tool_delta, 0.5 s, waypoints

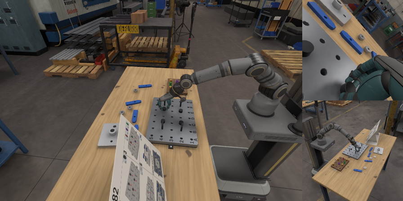R 74 589 681, 0 100 0, -99 0 13, 17, tips 12 25 105, 18 53 106, 3 55 105. Base. Camera 633, -1 61 79, 100 1 0

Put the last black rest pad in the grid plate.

R500500505500500500505t500497500i500503500m500502500 B500500500
